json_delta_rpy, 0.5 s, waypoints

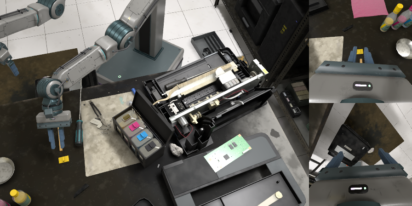R 724 -240 58, 0 0 -100, 0 -100 0, 110. L 902 197 94, 58 41 -71, 58 -82 0, 22. Camera 1113 677 1126, -45 -22 -86, -49 87 4

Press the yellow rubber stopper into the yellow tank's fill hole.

{"right": {"position": {"x": 0.3, "y": -0.1, "z": -0.2}}, "left": {"position": {"x": 12.1, "y": 10.9, "z": -44.2}, "rotation": {"roll": 0.1, "pitch": -0.4, "yaw": -3.7}}}
